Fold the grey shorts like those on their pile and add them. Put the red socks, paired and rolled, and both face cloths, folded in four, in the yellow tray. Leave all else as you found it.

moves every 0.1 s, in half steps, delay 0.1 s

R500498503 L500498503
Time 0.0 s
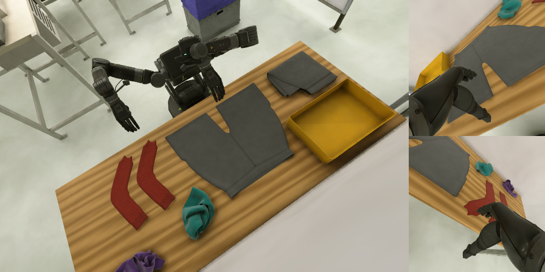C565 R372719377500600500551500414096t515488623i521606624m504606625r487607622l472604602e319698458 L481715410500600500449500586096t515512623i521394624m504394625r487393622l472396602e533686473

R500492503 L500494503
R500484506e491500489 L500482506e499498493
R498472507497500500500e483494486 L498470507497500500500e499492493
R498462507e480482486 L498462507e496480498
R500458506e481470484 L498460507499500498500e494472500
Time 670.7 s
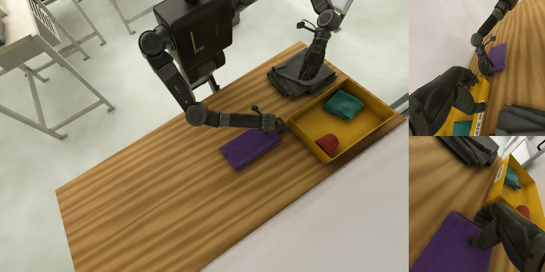C565 R558744361490599493584512552046t515516624i521577625m504577625r487578622l472580609e467684359 L592695412491598481541521589052t515487624i521419625m504419625r487419622l472417610e592636515

hold
R495502497t500506500i500496500m500495500r500495500l500494500
R492502497500500503500
R490502495498500504500i500495500m500495500r500495500l500494500
R492500497498500504500t500505500i500496500m500495500r500495500l500494500
R490502495497500505500i500496500m500495500r500495500l500494500
R490502495497500505500t500504500i500496500m500495500r500495500l500495500
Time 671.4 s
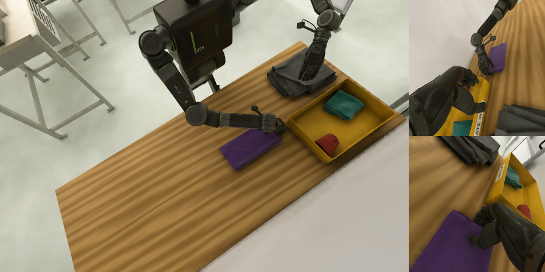C565 R556744361488599492584514552033t515523624i521572625m504569625r487570622l472570609e467683359 L592695412491598481541521589052t515487624i521419625m504419625r487419622l472417610e592636515

R490502495497500505500t500504500i500496500m500495500r500495500l500495500
R490502495497500505500t500505500i500496500m500495500r500495500l500495500
R490502495497500505500t500505500i500496500m500494500r500495500l500495500
R490502495497500505500t500505500i500496500m500494500r500494500l500495500
R490500495t500505500i500496500m500494500r500494500l500495500
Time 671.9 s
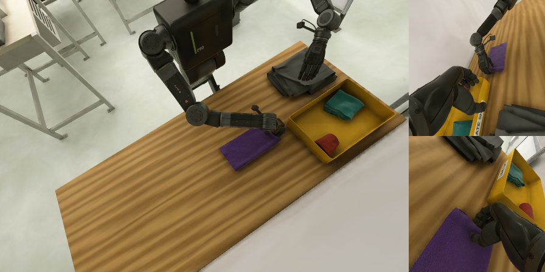C565 R555744360484598490583519552022t515528625i521567625m504563626r487563622l472563609e468682358 L592695412491598481541521589052t515487624i521419625m504419625r487419622l472417610e592636515

R490500495500500500500t500505499i500496500m500494499r500494500l500495500
R490498495t500506499i500496500m500494499r500494500l500495500
R492498497t500505500i500496501m500494500r500494500l500495500
Ri500495500m500495500r500494500l501495500
R497498500t500504500i500494500m500494500r501494500l501495500
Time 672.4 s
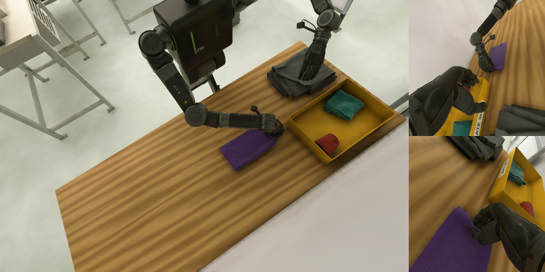C565 R553744359484598490583519552009t515534625i521561626m504555626r487553622l472554609e466683358 L592695412491598481541521589052t515487624i521419625m504419625r487419622l472417610e592636515

Rt500506499i500493499m500493499r501494499l500495500
Rt500507500i500493500m500493499l500496500
Rt500507499i500493499
Rt501503499i500493499m500496498
Ri500492498
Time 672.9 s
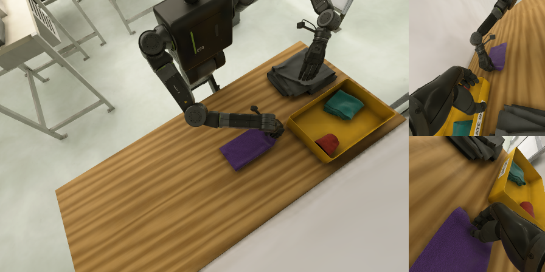C565 R553744359484598490583519552004t514535626i521555626m504552628r488548621l472549609e467682358 L592695412491598481541521589052t515487624i521419625m504419625r487419622l472417610e592636515

Ri500492498
Rt501516495i499494497m501494497
Rt503526491i499490495m501492496
Rt504533487i498486494m501489495
hold
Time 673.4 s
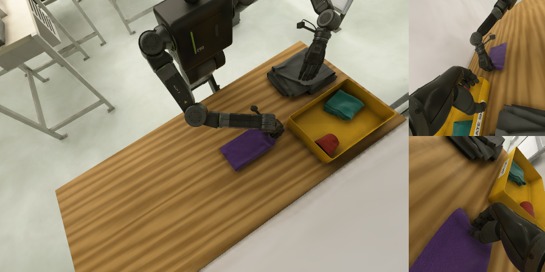C565 R553744359483598490583519552002t515535625i521552626m504551627r488547621l472549609e466683358 L592695412491598481541521589052t515487624i521419625m504419625r487419622l472417610e592636515

R497498500
R496488498500500497500i501485493
R495480497503500495500
R493474498505500493500
R492474497503500495500
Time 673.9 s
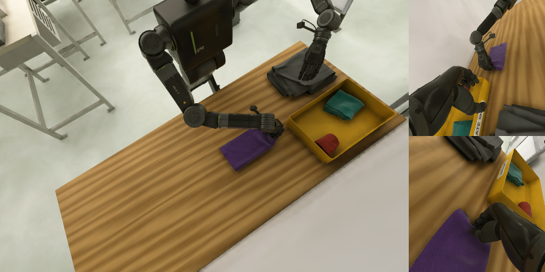C565 R553740358486599492584516552000t514536625i519553626m503551627r488547621l472549609e464683356 L592695412491598481541521589052t515487624i521419625m504419625r487419622l472417610e592636515

R492474497505500493500
R490476495505500490500
R486478493505500490500 L497498500
R484480493505500493500
R482480491505500493500
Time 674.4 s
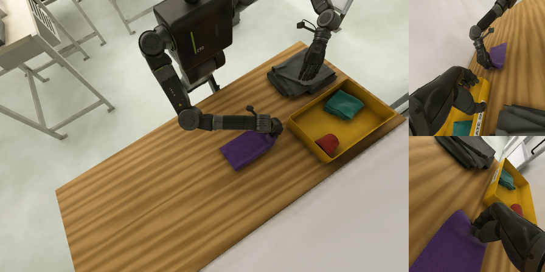C565 R551735357493600495585508553000t514537625i519553626m503551627r488547621l472549609e458683353 L592695412491598481541521589052t515487624i521419625m504419625r487419622l472417610e592636515

R484482490505500493500
R489490493503500495500
hold
hold
R498498501
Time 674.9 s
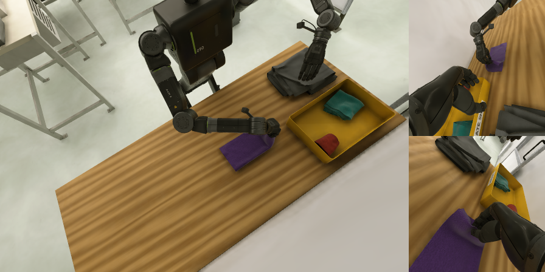C565 R548733356497600498585503553000t514537625i519554626m503551627r488547621l472549609e454684352 L592695412491598481541521589052t515487624i521419625m504419625r487419622l472417610e592636515

R498498501
R504506505498500504500
R511514509497500505500
R513516510495500507500
R513518510495500507500
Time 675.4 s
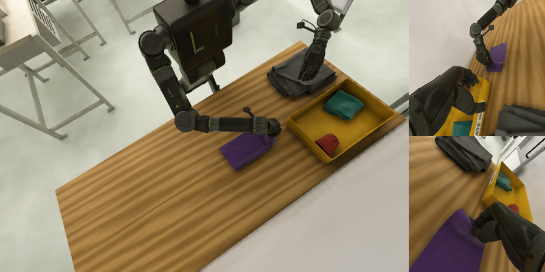C565 R550735357494600496585507553000t514537625i519554626m503551627r488547621l472549609e458684353 L592695412491598481541521589052t515487624i521419625m504419625r487419622l472417610e592636515

R511520509495500507500
R509520508497500505500
R507520505497500503500
R505518506497500503500
R501512504
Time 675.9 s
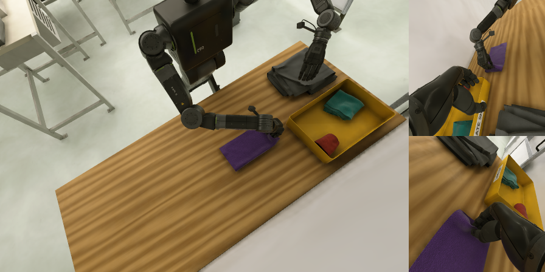C565 R553741359489599493584513553000t514537625i519553626m503551627r488547621l472549609e464684357 L592695412491598481541521589052t515487624i521419625m504419625r487419622l472417610e592636515

hold
hold
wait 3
R499498498
hold
hold
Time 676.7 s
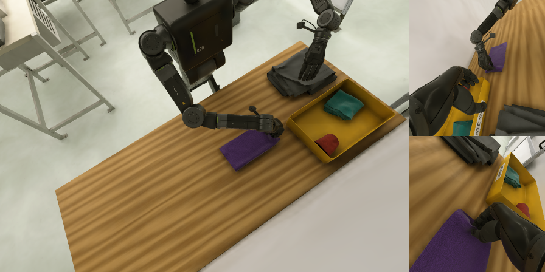C565 R554742359488599492584514552000t514537625i519553626m503551627r488547621l472549609e464684357 L592695412491598481541521589052t515487624i521419625m504419625r487419622l472417610e592636515

hold
R498496501t504525490i501488495m502493495r499503501l499503501
R500496503t502505497i502504500m501510500r499512502l497512502
R501496502t501483500i502519501m500527501r499530502l498530501
R501496502t500473500i501527500m500531500r500530500l501531499
R501496502t500472500i500524499m501522498r501520499
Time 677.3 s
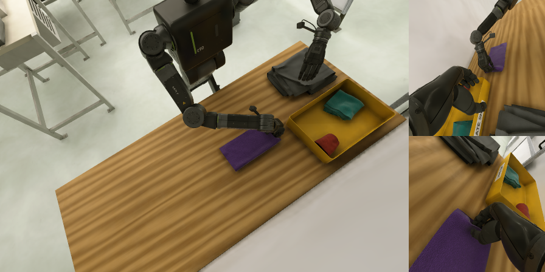C565 R554741359488599492584514553033t515524625i521570627m503574628r487573623l470575611e465683357 L592695412491598481541521589052t515487624i521419625m504419625r487419622l472417610e592636515

R500496503t500485499m501509497r501509498l502510498
R500498503t500496499r500504499
R501498502i500501500
R501496502r500502500
hold
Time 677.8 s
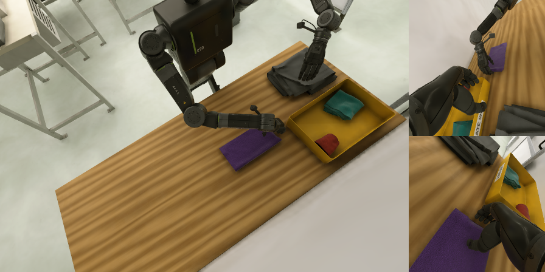C565 R555741360488599492584514552058t515511624i521583625m504583625r487583622l472585609e466683357 L592695412491598481541521589052t515487624i521419625m504419625r487419622l472417610e592636515

hold
R498498501
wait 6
R497504500503500497500
R497508500503500495500e496502498
R497510500
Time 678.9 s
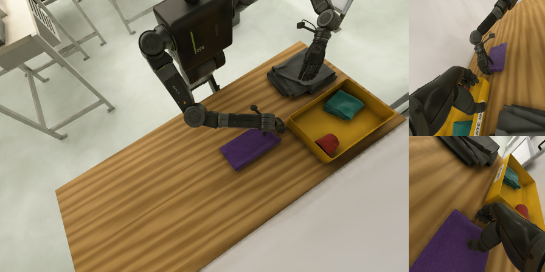C565 R555742360489599494584512553058t515511624i521583625m504583625r487583622l472585609e465684357 L592695412491598481541521589052t515487624i521419625m504419625r487419622l472417610e592636515

R497508500
R498508501
R498504501
hold
hold
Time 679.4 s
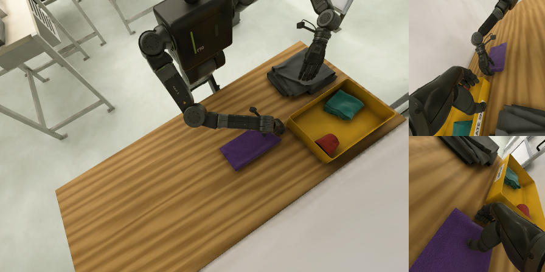C565 R555744360491599494584511553057t515511624i521582625m504583625r487583622l472585609e465684358 L592695412491598481541521589052t515487624i521419625m504419625r487419622l472417610e592636515

R496504498502500499500
R496504498503500495500
hold
Rt500500501i501502500
hold
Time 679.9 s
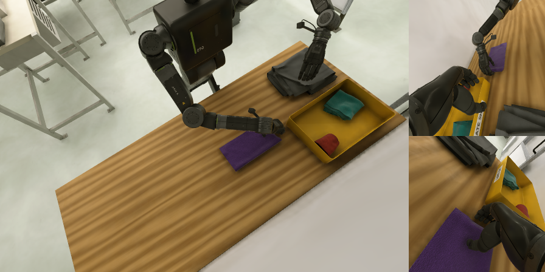C565 R555744360493600496585508553057t515511625i521582625m504583625r487583622l472585609e464685358 L592695412491598481541521589052t515487624i521419625m504419625r487419622l472417610e592636515

hold
R494502500t500506500i500495500m500495500r500494500l501493500
R492502497498500501500t500511500i500489500m500489500r500489500l501488500
R490502495t500511500i500488500m500488500r500488500l500488500
R490502495498500504500t500511500i500493500m500495500r500495500l500495500
R492502497t500504499i500495500m500495500r500496500l500497500
R492502497t500505499
